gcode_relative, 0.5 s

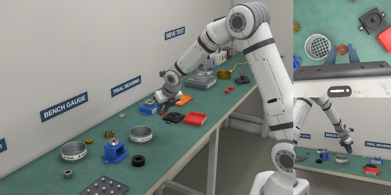R 606 -244 123, 42 -26 -87, -54 -84 -1, 29. Camera 70 818 675, 46 -80 -38, -87 -49 -3

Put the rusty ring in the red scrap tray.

G91 G1 X-45.2 Y-105.8 Z-16.6 A0.3 B0.7 C-10.9 S20.4
